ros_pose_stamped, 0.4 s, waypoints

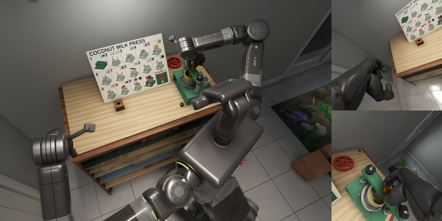R 385 -334 206, 4 0 -100, -7 -100 0, 21, tips 14 29 124, 23 62 125, 6 67 125, -10 43 56, -22 42 51. L 373 369 320, -1 0 -100, -98 18 1, 21, tips 17 -22 107, 17 -72 108, 6 -43 74, -10 -40 66, -22 -39 60. Base. Camera -56 354 977, 37 -41 -83, -73 -69 1
right_pose: {position: {x: 0.3854, y: -0.3342, z: 0.2059}, orientation: {x: -0.999, y: 0.036, z: -0.021, w: 0.002}}
right_gripper: {position: 0.0205}
right_thumb: {thumb_x: 0.0144, thumb_y: 0.0289, thumb_z: 0.1240}
right_index: {index_x: 0.0235, index_y: 0.0623, index_z: 0.1251}
right_middle: {middle_x: 0.0058, middle_y: 0.0666, middle_z: 0.1252}
right_ring: {ring_x: -0.0099, ring_y: 0.0430, ring_z: 0.0556}
right_little: {little_x: -0.0218, little_y: 0.0419, little_z: 0.0510}
left_pose: {position: {x: 0.3733, y: 0.3690, z: 0.3203}, orientation: {x: 0.639, y: -0.769, z: -0.002, w: 0.002}}
left_gripper: {position: 0.0206}
left_thumb: {thumb_x: 0.0166, thumb_y: -0.0219, thumb_z: 0.1068}
left_index: {index_x: 0.0167, index_y: -0.0717, index_z: 0.1078}
left_middle: {middle_x: 0.0062, middle_y: -0.0433, middle_z: 0.0740}
left_ring: {ring_x: -0.0100, ring_y: -0.0398, ring_z: 0.0659}
left_little: {little_x: -0.0216, little_y: -0.0386, little_z: 0.0598}
base: {forward: 0.0000, left: 0.0000, turn_left: 0.000}

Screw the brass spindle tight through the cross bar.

right_pose: {position: {x: 0.3799, y: -0.3331, z: 0.2060}, orientation: {x: -1.000, y: 0.014, z: -0.002, w: 0.002}}
right_gripper: {position: 0.0061}
right_thumb: {thumb_x: 0.0144, thumb_y: 0.0299, thumb_z: 0.1240}
right_index: {index_x: 0.0235, index_y: 0.0613, index_z: 0.1251}
right_middle: {middle_x: 0.0058, middle_y: 0.0656, middle_z: 0.1252}
right_ring: {ring_x: -0.0101, ring_y: 0.0433, ring_z: 0.0554}
right_little: {little_x: -0.0212, little_y: 0.0411, little_z: 0.0515}
left_pose: {position: {x: 0.3740, y: 0.3689, z: 0.3201}, orientation: {x: 0.639, y: -0.769, z: -0.002, w: 0.002}}
left_gripper: {position: 0.0214}
left_thumb: {thumb_x: 0.0166, thumb_y: -0.0220, thumb_z: 0.1068}
left_index: {index_x: 0.0170, index_y: -0.0720, index_z: 0.1079}
left_middle: {middle_x: 0.0063, middle_y: -0.0433, middle_z: 0.0741}
left_ring: {ring_x: -0.0101, ring_y: -0.0398, ring_z: 0.0658}
left_little: {little_x: -0.0213, little_y: -0.0386, little_z: 0.0599}
base: {forward: -0.0002, left: -0.0007, turn_left: 0.000}
